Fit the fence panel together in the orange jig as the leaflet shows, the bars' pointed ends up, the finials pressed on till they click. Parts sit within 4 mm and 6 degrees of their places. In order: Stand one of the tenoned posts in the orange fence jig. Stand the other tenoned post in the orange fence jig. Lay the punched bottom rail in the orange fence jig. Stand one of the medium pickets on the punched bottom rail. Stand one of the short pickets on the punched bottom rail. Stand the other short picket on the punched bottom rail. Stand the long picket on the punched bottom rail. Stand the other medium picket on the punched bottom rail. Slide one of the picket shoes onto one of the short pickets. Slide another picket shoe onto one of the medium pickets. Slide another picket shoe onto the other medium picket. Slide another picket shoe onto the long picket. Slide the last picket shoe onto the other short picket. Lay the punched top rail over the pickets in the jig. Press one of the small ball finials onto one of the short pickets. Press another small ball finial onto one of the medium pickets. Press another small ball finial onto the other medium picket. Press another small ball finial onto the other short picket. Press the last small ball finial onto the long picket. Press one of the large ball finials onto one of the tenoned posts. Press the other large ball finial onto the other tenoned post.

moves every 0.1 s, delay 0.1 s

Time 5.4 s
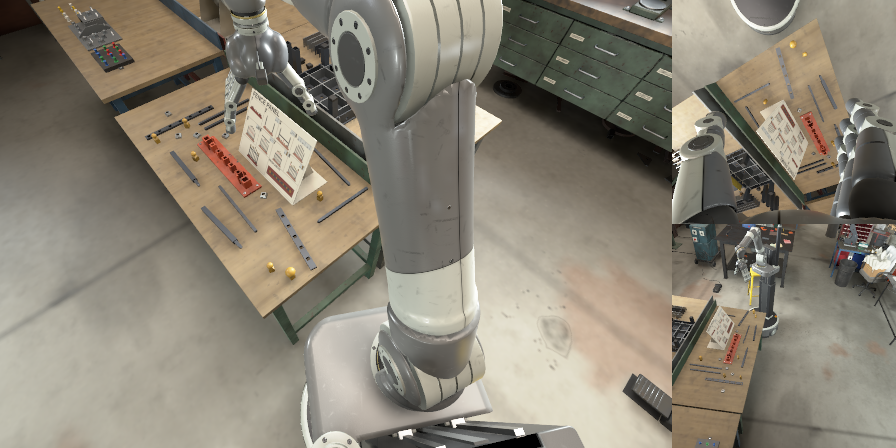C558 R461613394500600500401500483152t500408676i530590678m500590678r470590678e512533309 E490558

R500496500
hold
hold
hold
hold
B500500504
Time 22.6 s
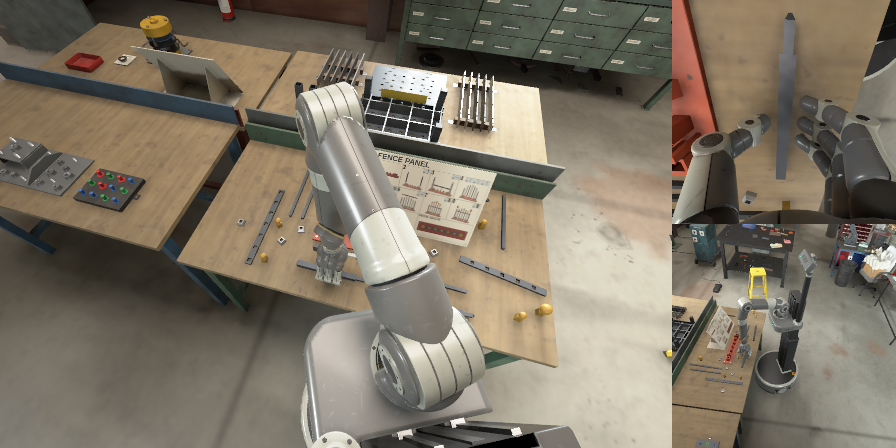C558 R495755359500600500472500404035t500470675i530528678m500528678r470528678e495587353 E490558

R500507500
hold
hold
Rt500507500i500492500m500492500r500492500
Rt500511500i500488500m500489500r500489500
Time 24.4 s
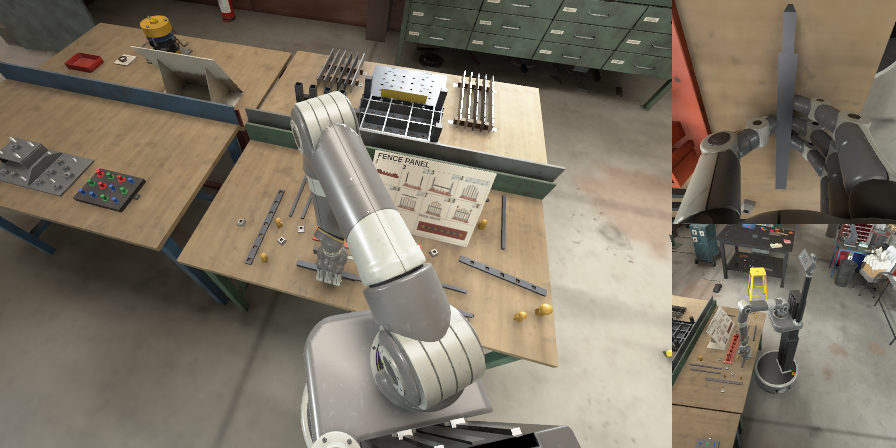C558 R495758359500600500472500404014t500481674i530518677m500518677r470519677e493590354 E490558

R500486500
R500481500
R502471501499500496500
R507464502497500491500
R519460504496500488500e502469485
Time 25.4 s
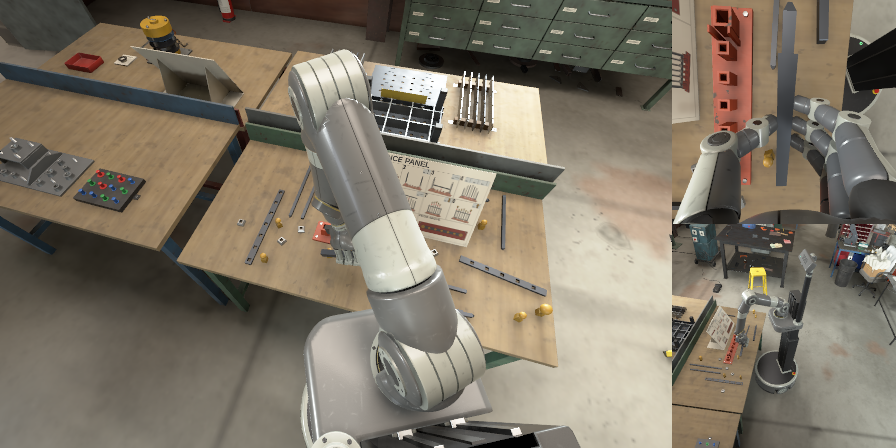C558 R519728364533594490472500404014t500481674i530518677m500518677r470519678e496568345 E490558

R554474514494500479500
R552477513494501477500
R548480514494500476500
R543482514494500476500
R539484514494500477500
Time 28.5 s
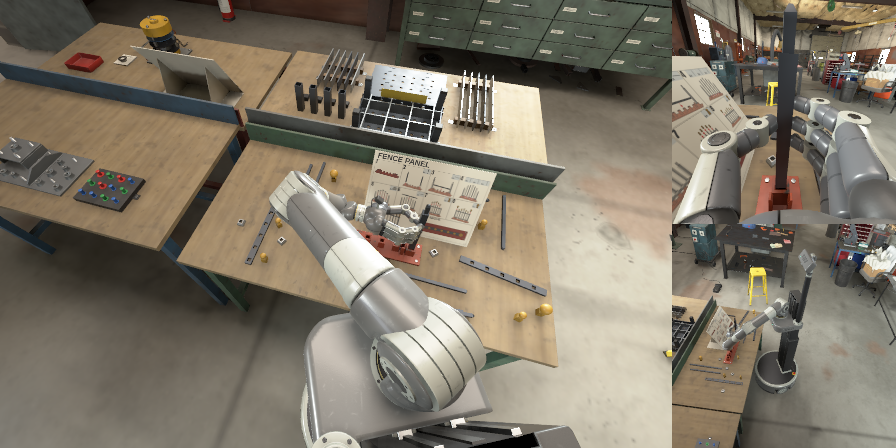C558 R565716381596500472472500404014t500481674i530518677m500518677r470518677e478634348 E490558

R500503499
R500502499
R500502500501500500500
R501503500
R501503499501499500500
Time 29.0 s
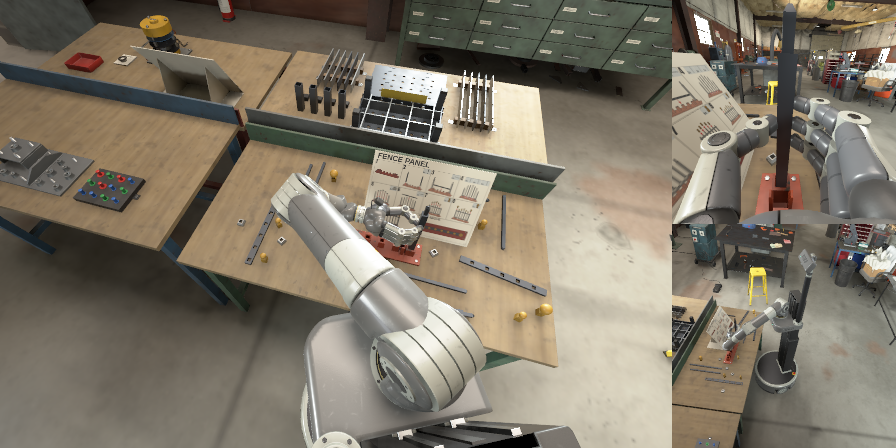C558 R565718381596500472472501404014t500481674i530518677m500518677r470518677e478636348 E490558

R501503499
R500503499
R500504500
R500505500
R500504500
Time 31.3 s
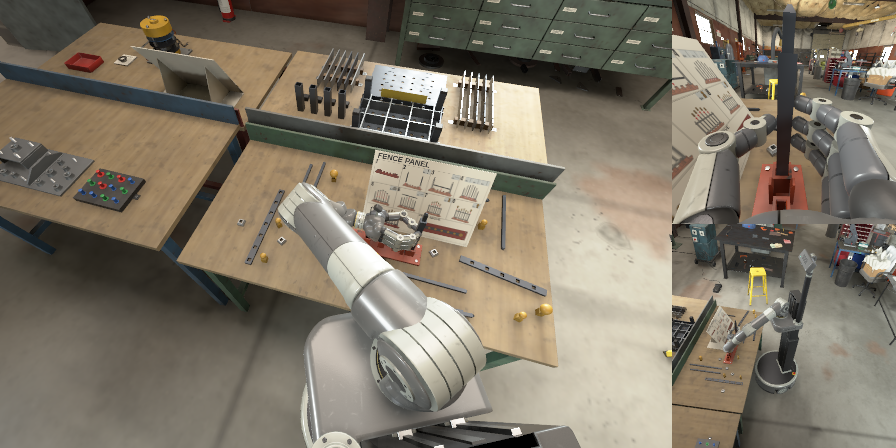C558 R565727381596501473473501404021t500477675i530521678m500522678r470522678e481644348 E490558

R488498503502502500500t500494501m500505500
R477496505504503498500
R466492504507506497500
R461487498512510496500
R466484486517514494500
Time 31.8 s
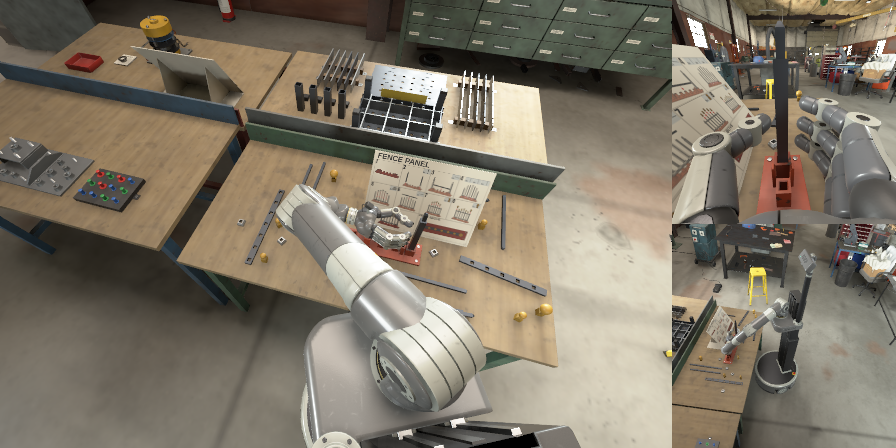C558 R555725382595501468468508406034t500470676i530528678m500528678r470528678e480644347 E490558

R476483475519517492500
R489484466520519491500
R498484461520519490500
R503485458520519490500e494473501
R505486458520519490500e494475501
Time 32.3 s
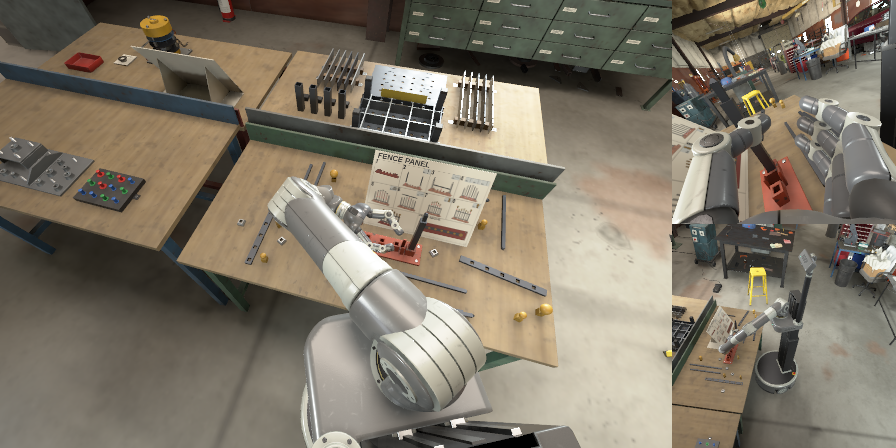C558 R544716368581505442446544428035t500470676i530528678m500528678r470528678e476636347 E490558

R504488460519519489500
R503490463518519488500
R502491466518519487500
R501493468517520486500
R499495470516520485500e497491498
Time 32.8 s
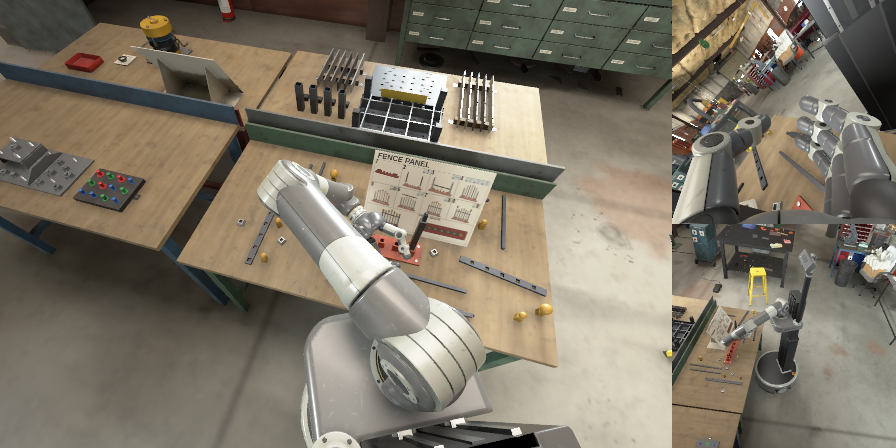C558 R545711346560514421442576470035t500470676i530528678m500528678r470528678e474623347 E490558

R498496473516519485500e494496496
R497498475515519484500
R497499477514519484500
R497500479513519484500
R496501481512519484500
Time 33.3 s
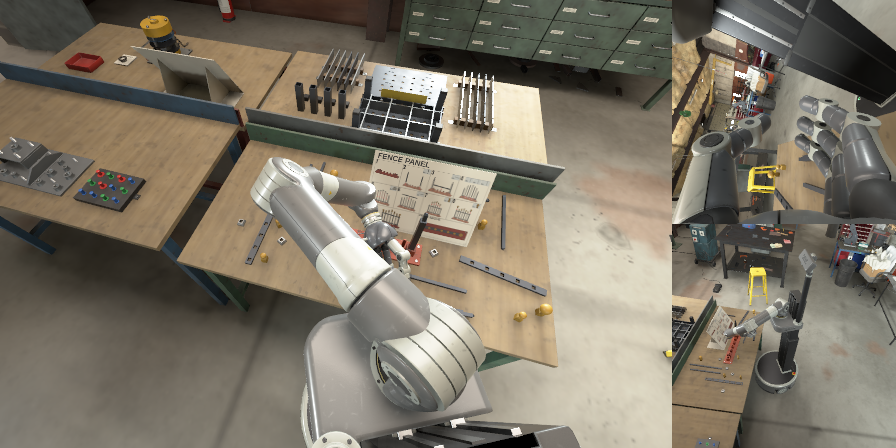C558 R543709332534525410465593512035t500470676i530528678m500528678r470528678e471621345 E490558

R496502483512520483500e494505495
R497502485511520483500
R497503487510520483500
R498504488509520483500
R498504489509520483500e497513496
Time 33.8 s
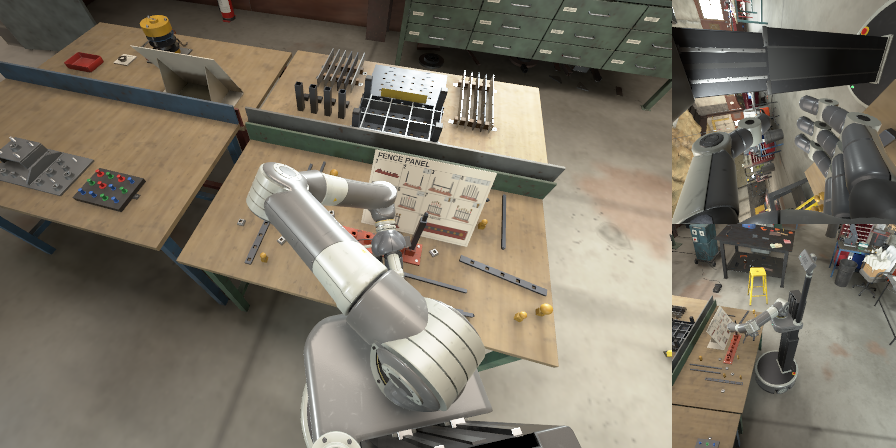C558 R540710322510538408506592539035t500470676i530528678m500528678r470528678e469622343 E490558

R498505491508520482500
R498506493508521482500
R499507494507521483500
R501507495506521483500
R502507495506521483500e500518496
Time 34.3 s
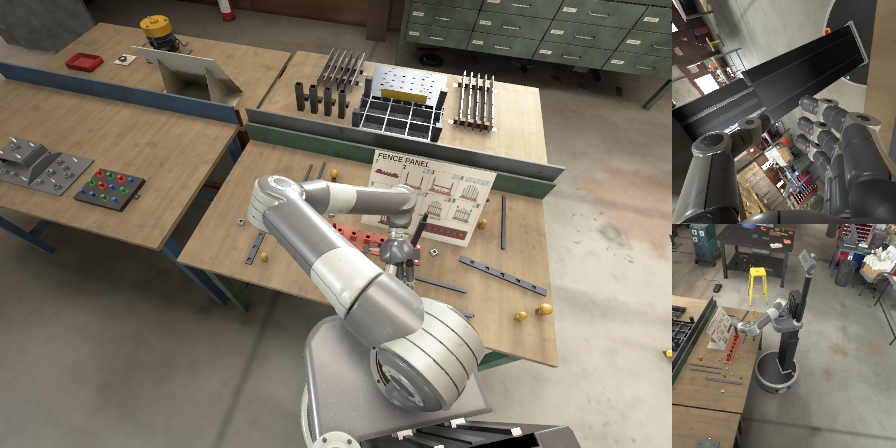C558 R539714318490552415552576540035t500470676i530528678m500528678r470528678e467630341 E490558

R503508496506522483500e499520495
R504508497506522484500e502519497
R506509498505522484500e503520497
R507509499505522484500e505521497
R508510500504523484500e505522497
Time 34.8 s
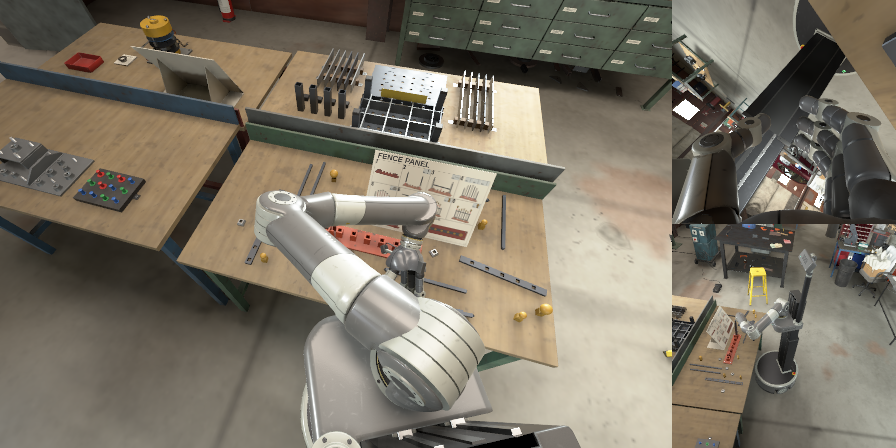C558 R540719316476565428585550517035t500470676i530528678m500528678r470528678e468640339 E490558

R509510501504523484500e506523496
R511510502504523485500e507523496
R514510502504524485500e509519499
R516510503504524485500e512512504
R519510504504524486500e514506509
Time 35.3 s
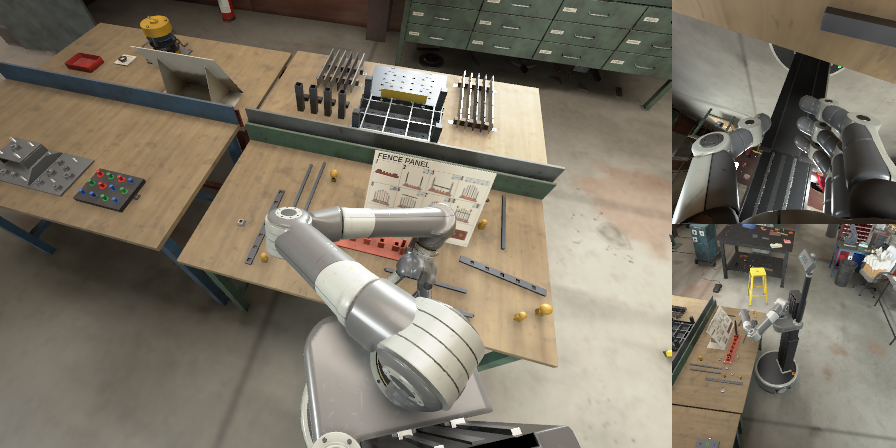C558 R546725318470578445595522479035t500470676i530528678m500528678r470528678e472652338 E490558

R521510504503524486500e515504510
R523510505503524486500e517500512
R526511506504524487500e518502512
R528511507504525487500e518504511
R529511506504525487500e519504510
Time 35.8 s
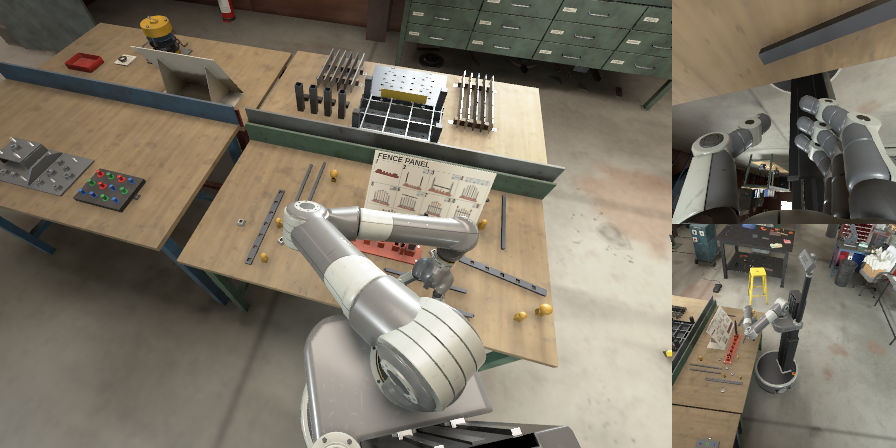C558 R558731321470589465578502438035t500470676i530528678m500528678r470528678e481654344 E490558

R529511506504525487500e516504508
R526511506504525487500e513503506
R523512506504525487500e508503503
R520512505504525488500e503504500
R516513504504525488500e500500499
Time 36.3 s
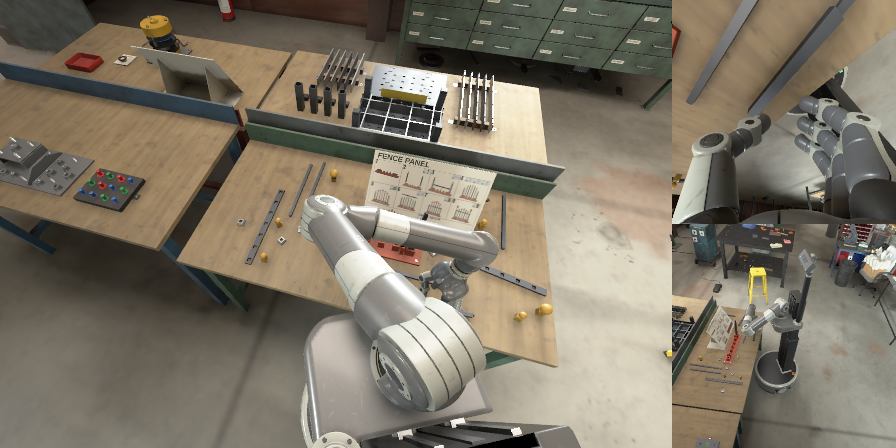C558 R573738324479596484538493408035t500470676i530528678m500528678r470528678e491655349 E490558

R512514503505525488500e492504494
R508514502505523489500e490502494
R504513500504520491500e488500494
R501511500503517492500e486502491
R500508500503512494500e487501493
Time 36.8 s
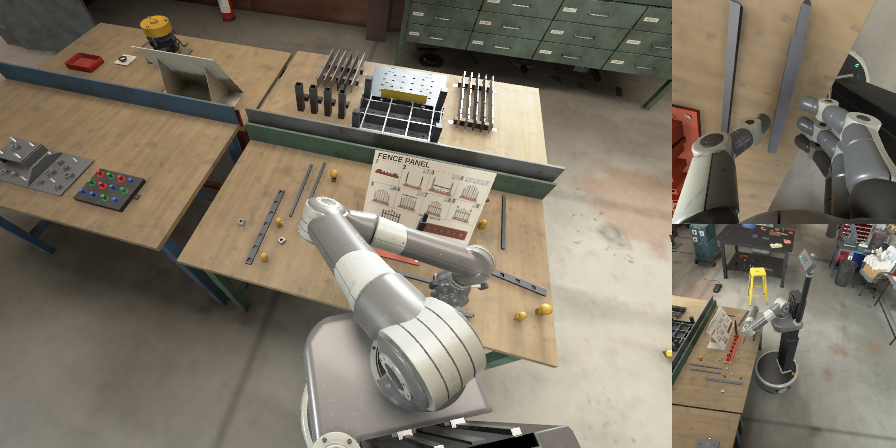C558 R580746326494600497493497400035t500470676i530528678m500528678r470528678e490656348 E490558

R499504500502507496500e493498497
hold
R499501500500501500500
hold
R500500500
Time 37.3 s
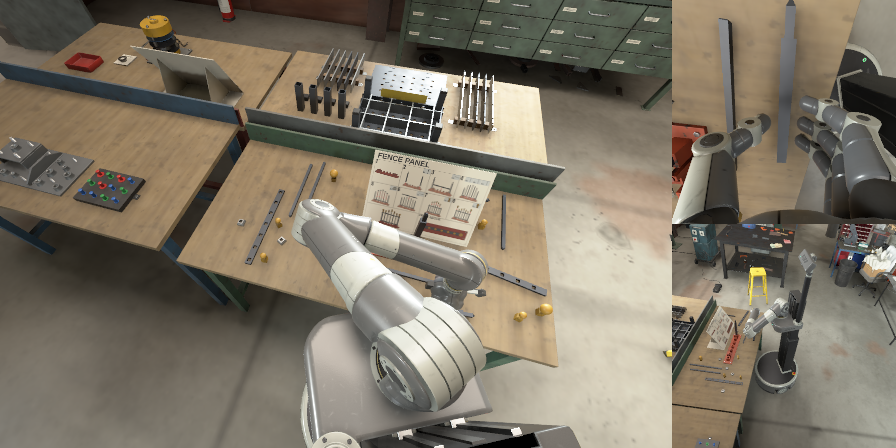C558 R580748326500600501480501402035t500470676i530528678m500528678r470528678e486656346 E490558

R500502500
R500508500
R500514500
R500517499e504500502
R501518499499500499500e507495506
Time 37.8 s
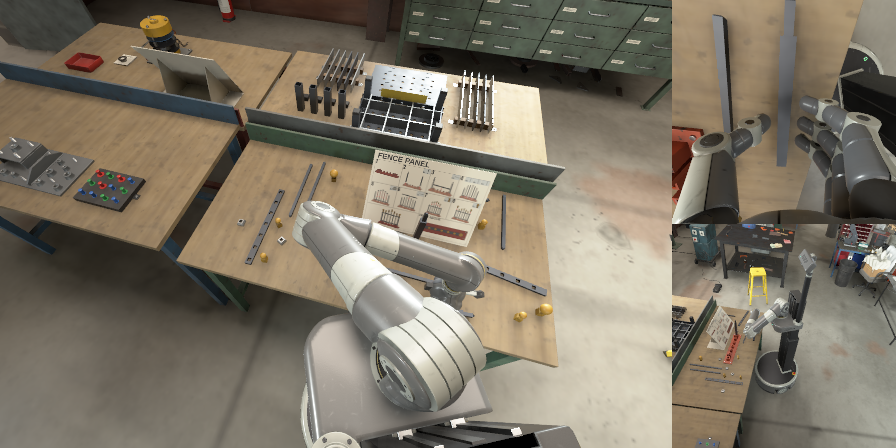C558 R580751326500600500479500402035t500470676i530528678m500528678r470528678e487657346 E490558

R500516500
R500511500
hold
hold
Rt500499500
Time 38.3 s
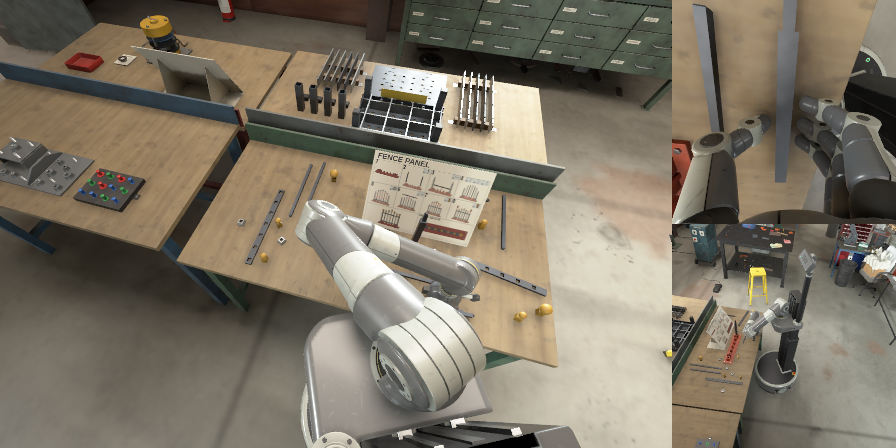C558 R580758326500600500479500402035t500470676i530528678m500528678r470528678e489657347 E490558

hold
Rt500506500i500494500m500494500r500494500
Rt500512500i500489500m500488500r500489500
Ri500489500r500489500
Rt500502500i500499500m500499500r500499500
Rt500509497i500497499m500496499r500497499
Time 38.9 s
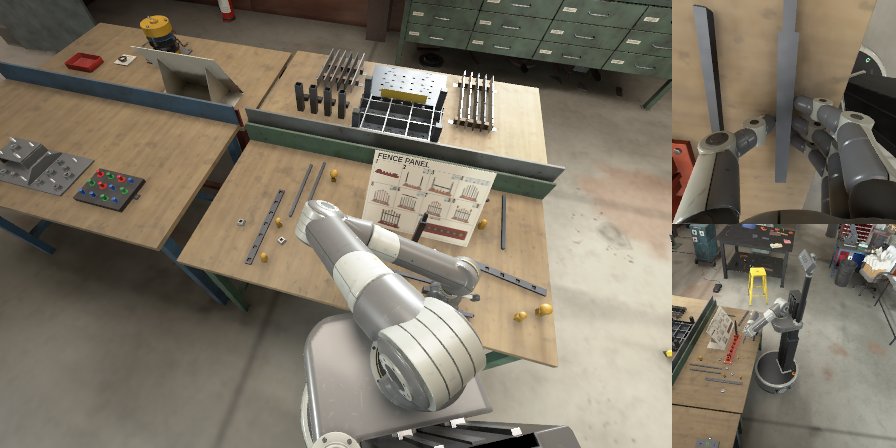C558 R580758326500600500479500402018t500478676i530520678m500519678r470520678e488657347 E490558

Rt500518492i500492497m500491496r500492497
Rt500525488i500488495m500487495r500487495
Rt500523489i500489496
Ri500488496m500487496r500488496
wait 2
R500496499
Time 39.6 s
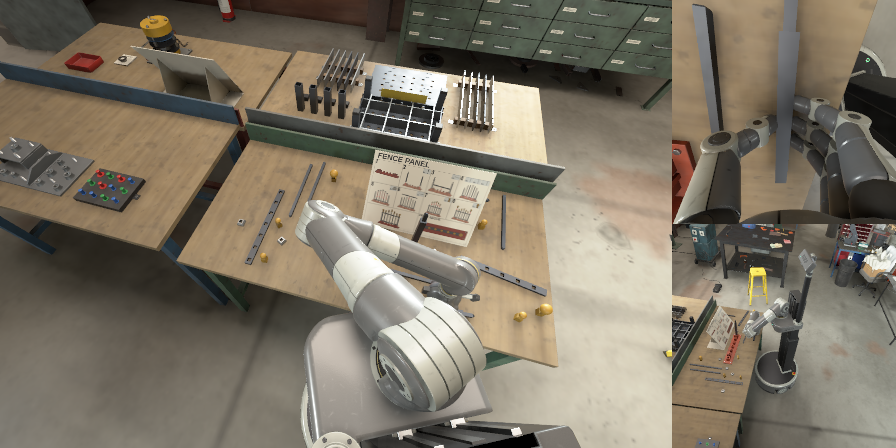C558 R580758326500600500479500402014t500481675i530518677m500518678r470518677e488657347 E490558

R500491500
R500486500
R500484500
R500487500
hold
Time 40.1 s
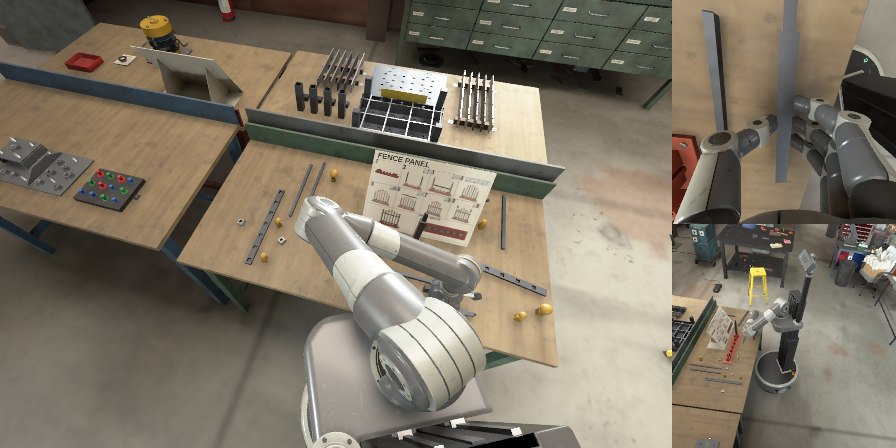C558 R580754326500600500480500402014t500481675i530518677m500518678r470518678e488654348 E490558

hold
hold
R500495500497495503500
R500492501494491505500
R499489502492488507500e512491509
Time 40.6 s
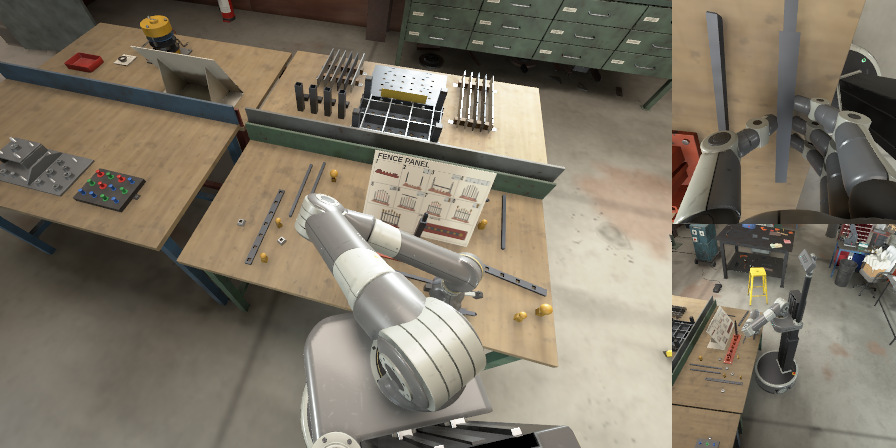C558 R580752326499600498482498402014t500481675i530518677m500518678r470518678e489653349 E490558

R498486501490485509500
R496483501488484509500
R494480501488483510500
R492476501488483510500
R490473500488483511500
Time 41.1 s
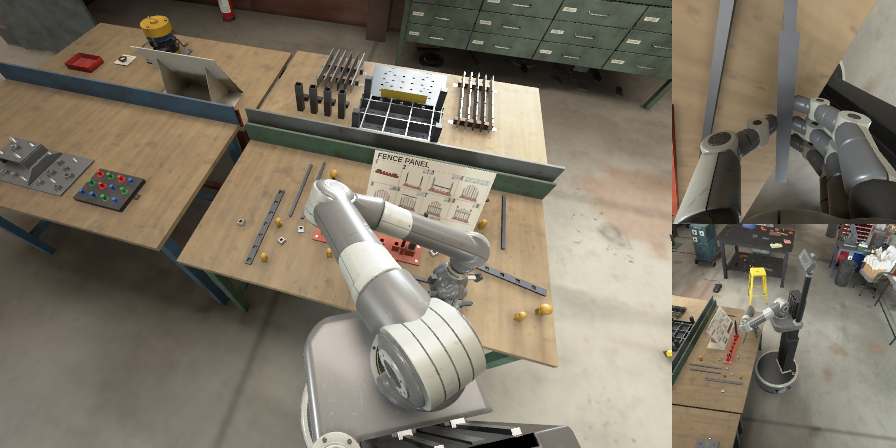C558 R578745326486596477512478403014t500481675i530518677m500518678r470518678e495646355 E490558

R487471500488483511500
R485468500488483511500e497474504
R483465500488483512500
R480463500488483512500
R480463500488484512500
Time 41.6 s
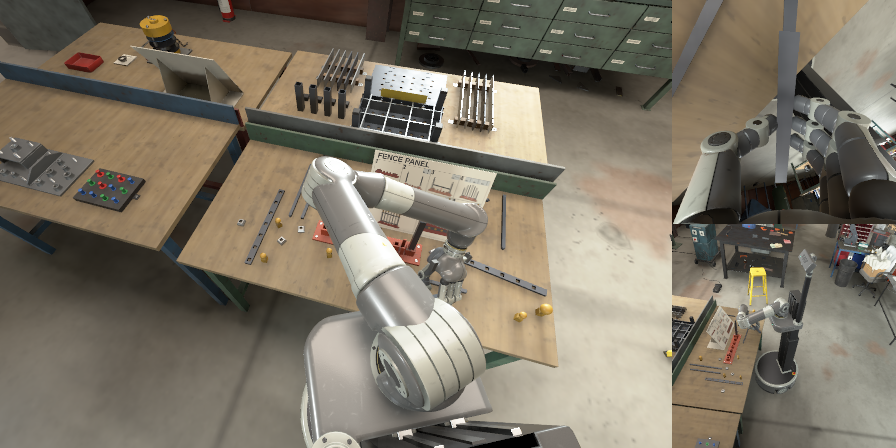C558 R570729325480585451547465419014t500481675i530518677m500518678r470518678e494631358 E490558

R480464500487484512500
R481465501487484513500
R482465503488484514500
R484466503488484514500e496476497
R485469504487485514500e497479497
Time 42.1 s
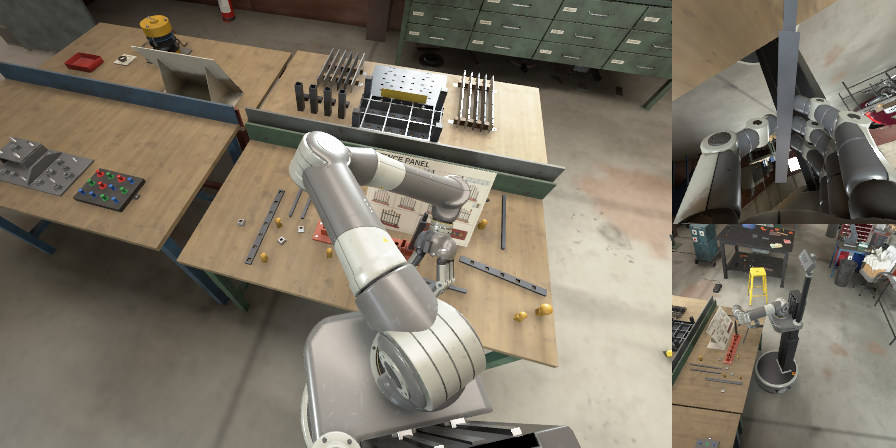C558 R560709325481567428577464447014t500481675i530518677m500518678r470518678e490613356 E490558

R486471505487485513500e504477499
R488471506487486514500e504478499
R490472507487486514500e506481500
R491474507487486514500
R491476508487487515500t500521491m500487495r500487495
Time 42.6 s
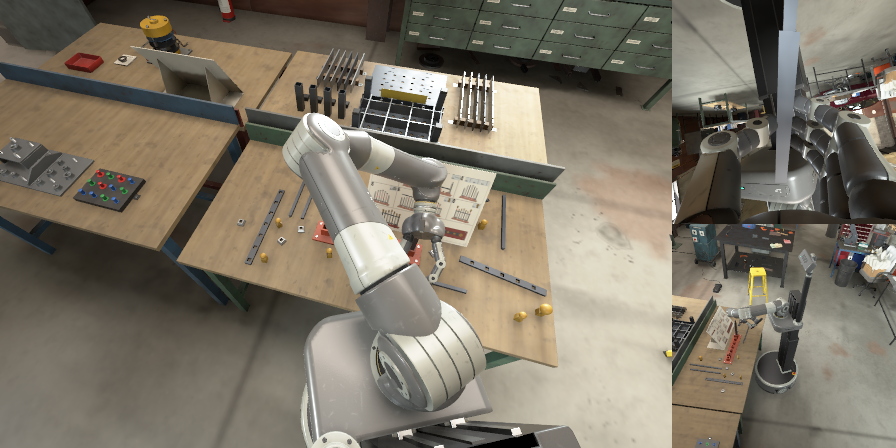C558 R553693327490544411595478479014t500481675i530518677m500518678r470518678e489602355 E490558

R492477509486487515500
R494478510486487514500
R494479510486488514500
R495480510486488514500
R496481510485488514500
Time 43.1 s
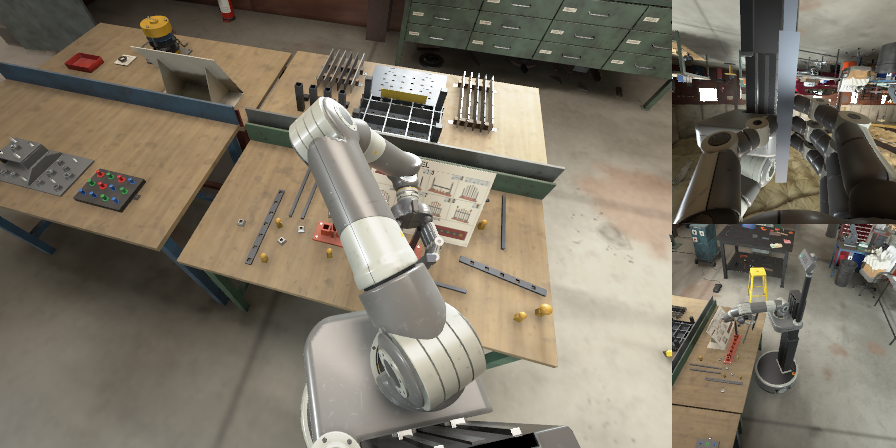C558 R549680332506520402600503506014t500481675i530518677m500518678r470518678e494595355 E490558

R496483511485489513500
R497484511485489513500
R497484512484489513500
R498485511484489513500e496507500
R498487512484489513500
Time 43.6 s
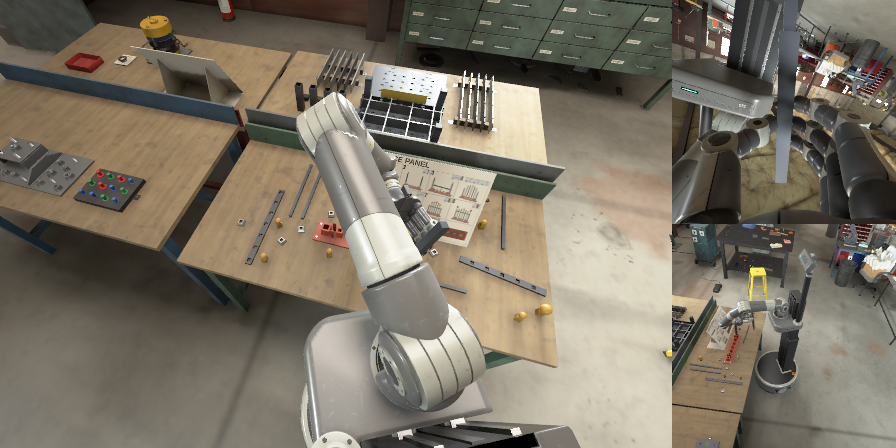C558 R548670339526497403591533523014t500481675i530518677m500518678r470518678e496594356 E490558

R498488513483489512500
R498489514482489512500
R498490513482490512500
R497492514482490511500e474517491
R496493515482490510500e465523486
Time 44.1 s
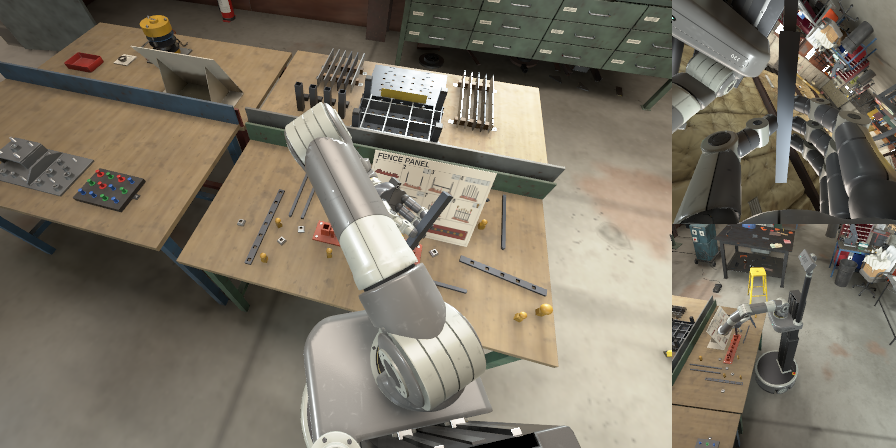C558 R547664347548478415574562526014t500481675i530518677m500518678r470518678e489598354 E490558

R495494516481490510500e461525481
R495495517481490509500e468521482
R496497518481490509500
R496498518481490509500
R494499518480490508500
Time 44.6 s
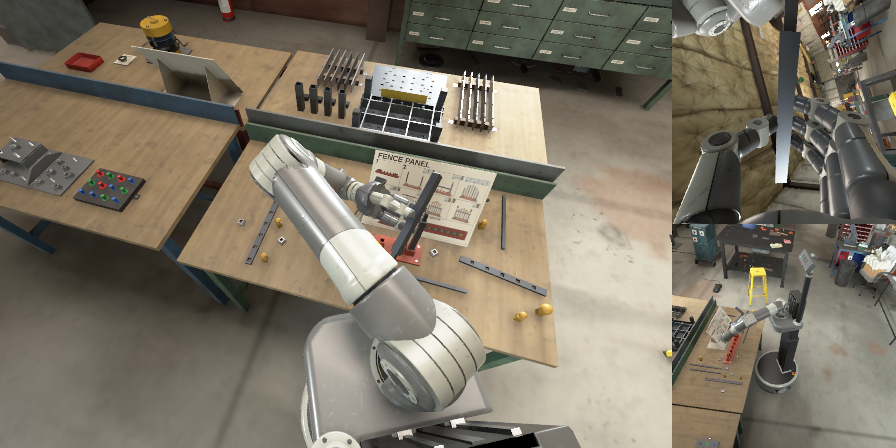C558 R545661357568463436557581513014t500481675i530518677m500518678r470518678e473608346 E490558

R493500518480490507500
R493502519480490506500
R493504519480489506500t500520492i500487495m500486494
R491505518480489505500
R488507518480490504500
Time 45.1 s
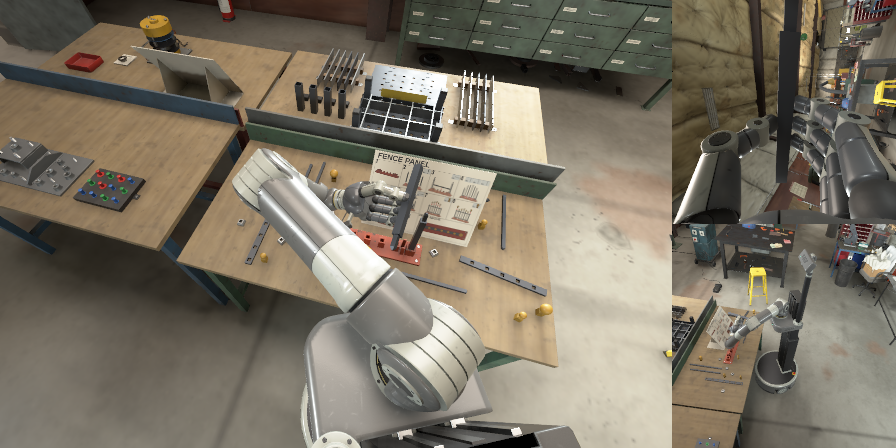C558 R542663368583455467544589489014t500481675i530518677m500518678r470518678e466611340 E490558

R485510518480490504500
R483512517480490503500e491501491
R481514516480489502500
R479517515480489501500
R475520514480489500500
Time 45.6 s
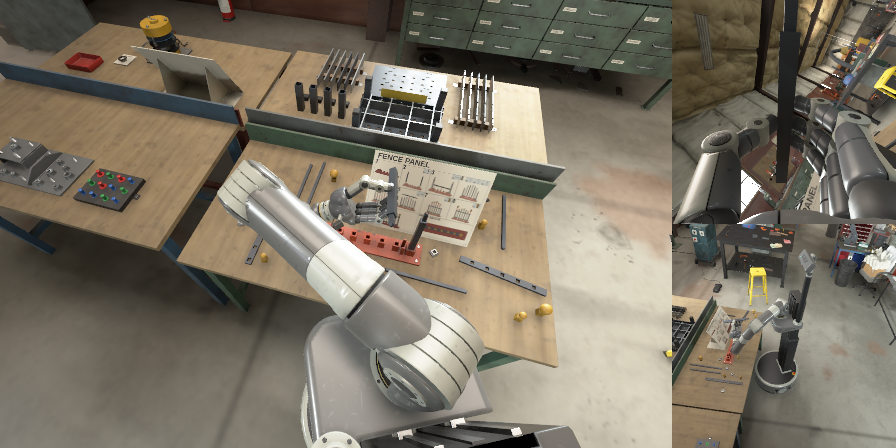C558 R533669379589455502543583464014t500481675i530518677m500518678r470519678e460612335 E490558

R473522515480488499500
R471525514480488498500
R469526513481488498500
R467529511481487497500
R467530511481487496500e491513487
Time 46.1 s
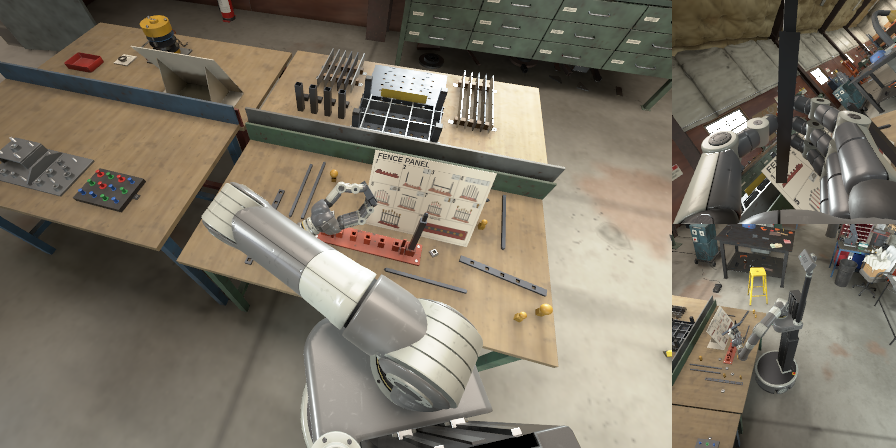C558 R517683388584461538555564446014t500481675i530518677m500518678r470518678e453618326 E490558

R467530510481487495500e493510489
R469528510482486495500
R472528509482486495500
R475526508483486494500
R478524507483485494500
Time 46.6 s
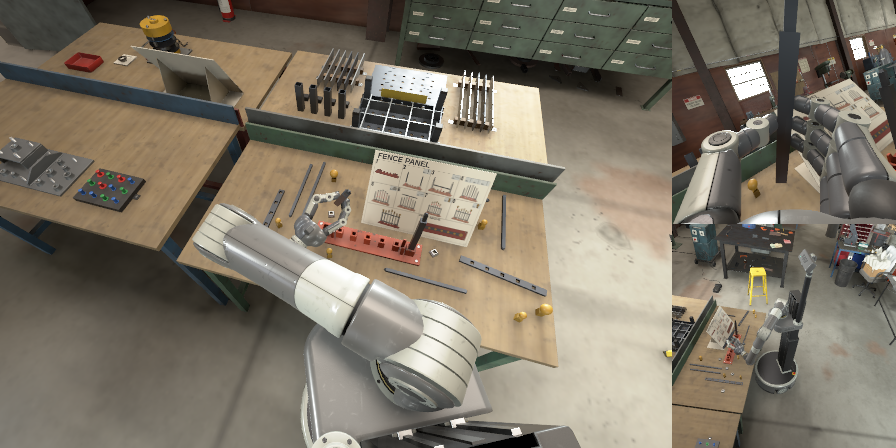C558 R499701395567473569573538444014t500481675i530518677m500518678r470518678e448624319 E490558

R482521506484485494500
R486519504485485493500e498497497
R489516503485485492500
R495511502488488494500
R498506501493491496500
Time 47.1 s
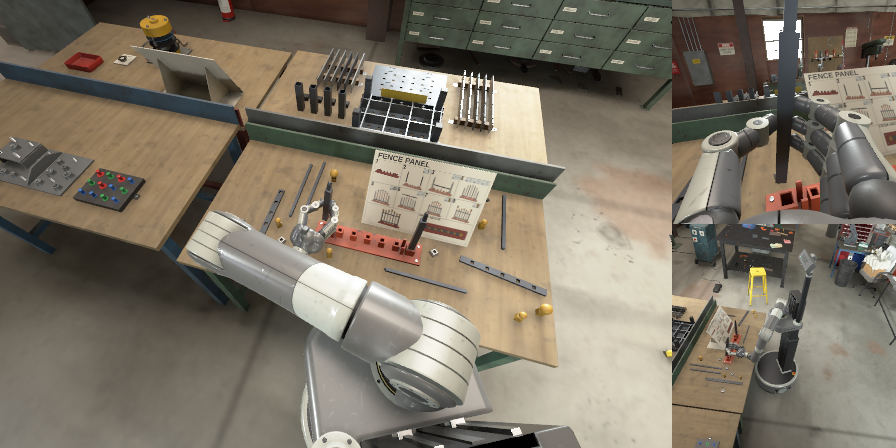C558 R489714398541491591591511460014t500481675i530518677m500518678r470518678e446624316 E490558

R500504500495494497500
R500503500496495497500
R501501500497496497500
R501500500498497498500
R501499499
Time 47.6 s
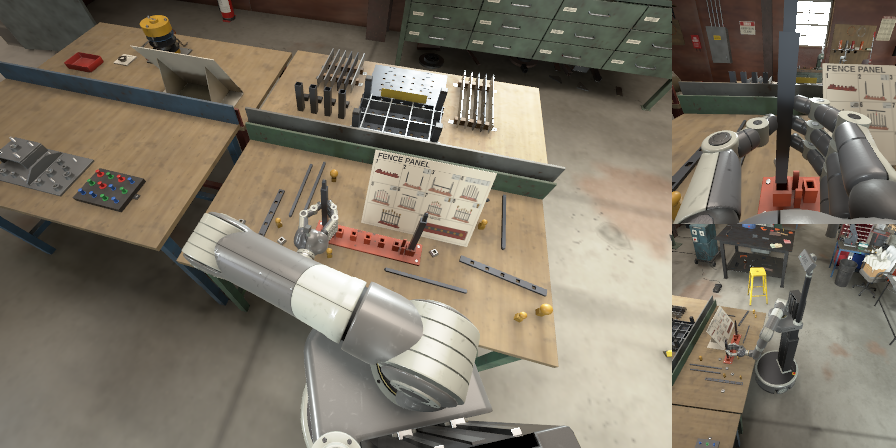C558 R488717399529499596596501471014t500481675i530518677m500518678r470518677e446623315 E490558

R500499499500499500500
hold
hold
R501498500500500500500
R501499500
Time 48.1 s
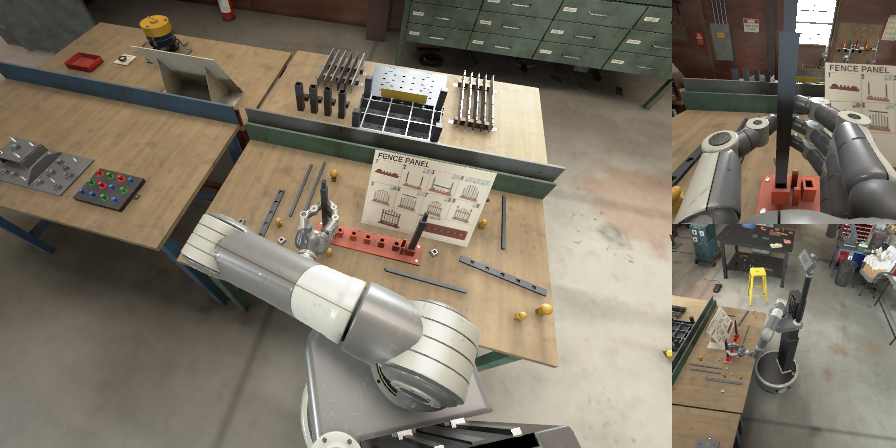C558 R488717399527500596596501473014t500481675i530518677m500518678r470518677e445623314 E490558

hold
hold
R500498500
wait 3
R500500500
R500502500
R501504500
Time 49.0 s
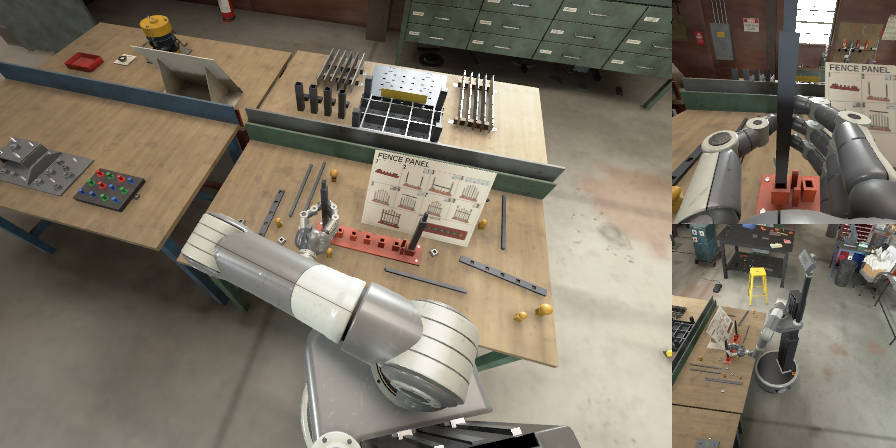C558 R488718399527500596596501473014t500481675i530518677m500518678r470518677e445623314 E490558

R500504500
R500503500
R500504500
R501504499
R501504499
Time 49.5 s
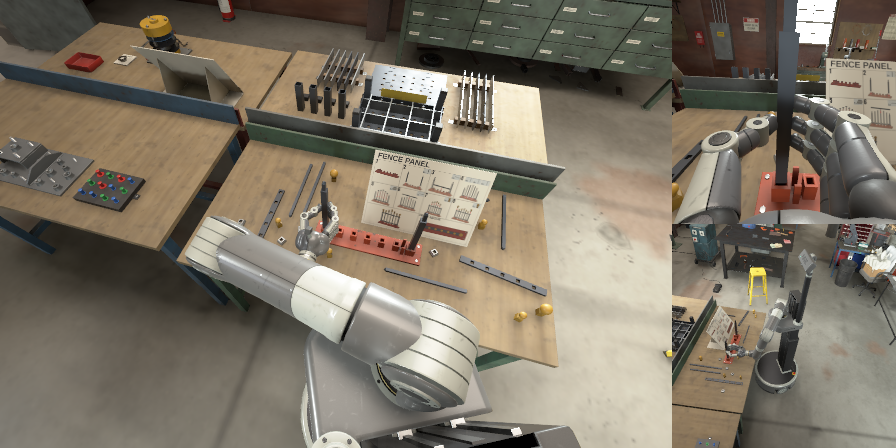C558 R488720399527500596596501473014t500481675i530518677m500518678r470518677e446626314 E490558

R500504500t500520492r500486494
R499504500
R500503499
R500503499
R500503499
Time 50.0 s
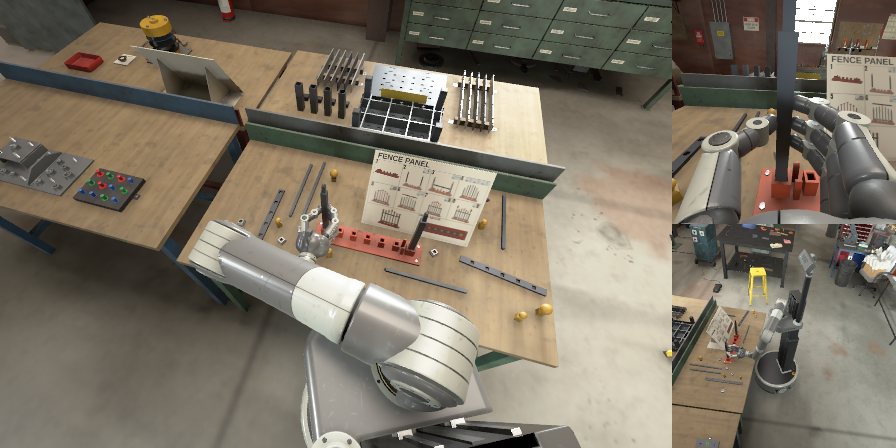C558 R488723399527500596596500473014t500480675i530518677m500518677r470518677e446629314 E490558

R500504500
R500504500e503505504
R500503499
R500503500
R500504500
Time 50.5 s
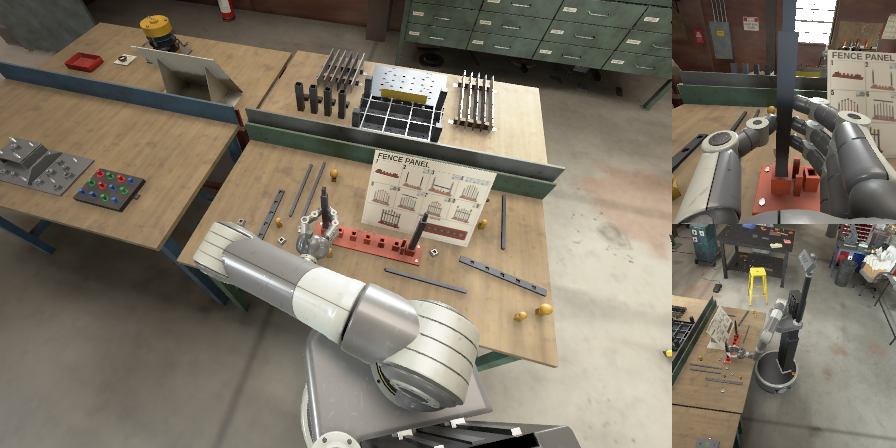C558 R488726399528499596596500472014t500480675i530518677m500518677r470518677e447632315 E490558

R500504500
R500504499
R500504499
R500504500
R500504500
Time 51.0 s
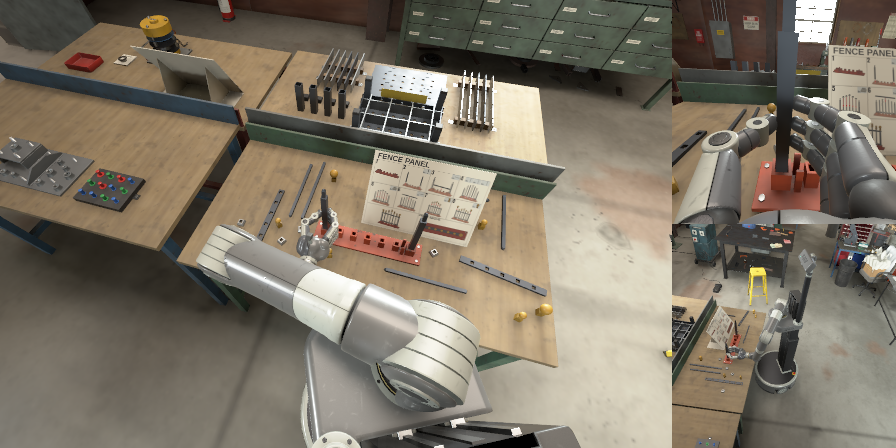C558 R488729399527499596596500473014t500480675i530517677m500518677r470518677e447635315 E490558

R501504500
R500503499
hold
hold
hold
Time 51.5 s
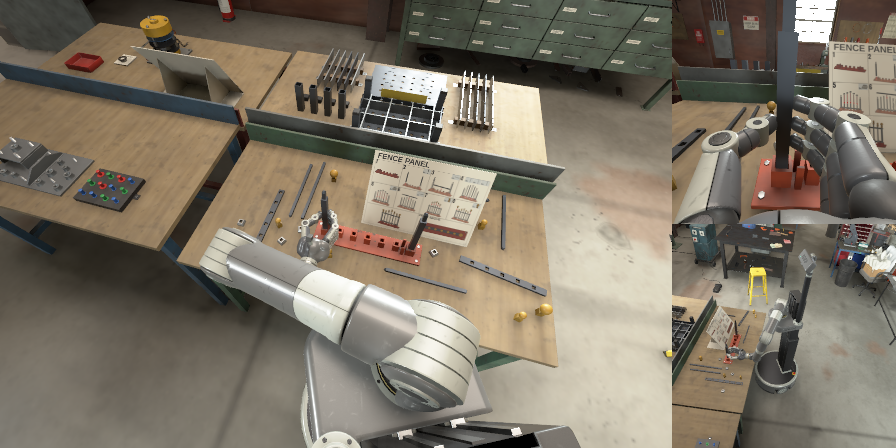C558 R488731399527499596596500473014t500480675i530518677m500518677r470518677e448637315 E490558

R500500500t500514495i500495498m500491497r500495498
Rt500496504i500515507m500510504r500511504
Rt500463509i500560505m500537507r500562504
R500500499500500499500t500434503i500587491m500556504r500593488
Rt500438499i500587475m500555499r500580483
Rt500456492m500541493r500552476
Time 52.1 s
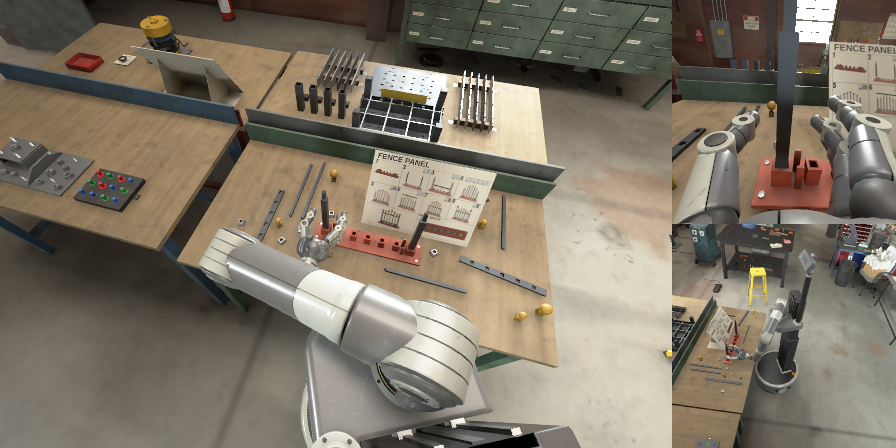C558 R488731399527499596596500473096t500440685i530584680m500559685r470587679e448637315 E490558

Rt500478493
Rt500487495i500509492r500513490
Rm500504499
Rt500496498
Rt500500499
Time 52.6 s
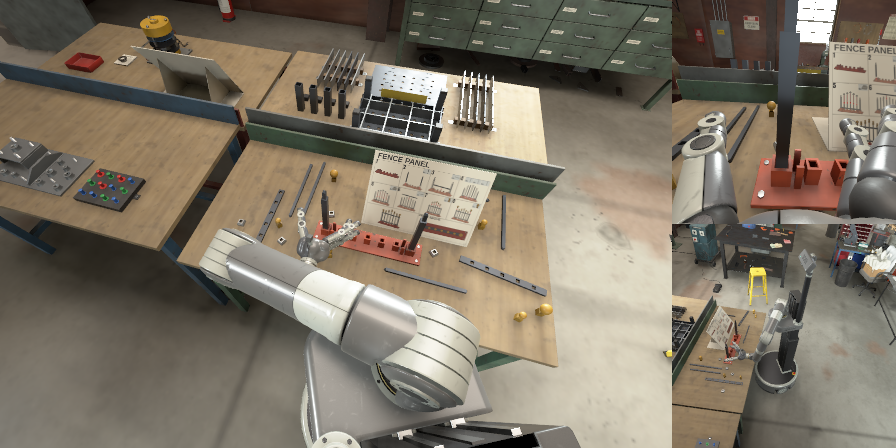C558 R488731399527499596596500473152t500406676i530623658m500590678r470624658e447637315 E490558

Rt500501500
R499499497500500501500t500507500m500493500
R497498489499502503500t500512500m500488500
R494495477498504504500t500512500m500489500
R490491466496506506500t500510499m500490499e493473495
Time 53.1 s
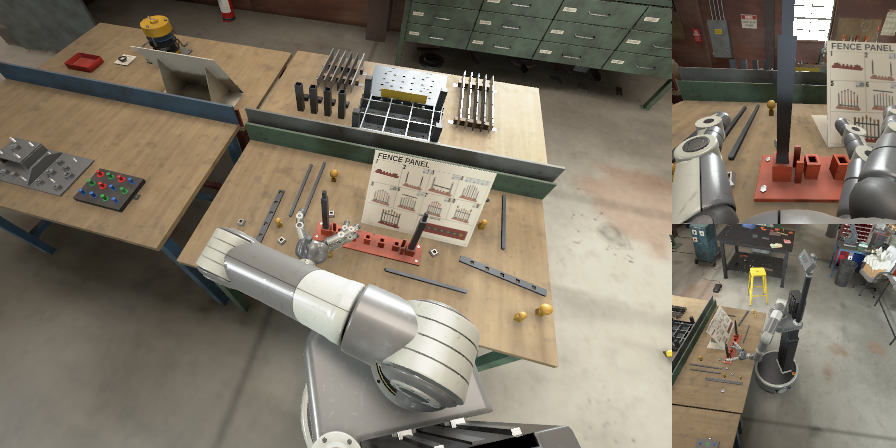C558 R487731396529501596596502471142t500416676i530624657m500581679r470624657e447635314 E490558

R489486457495508509500t500507499m500490499e494462497
R490478450494511513500t500507500m500489500
R494470454493514515500t500506500m500488500
R503462472493514515500t500507500m500488500e517430519
R512458490493514515500t500507500m500488500
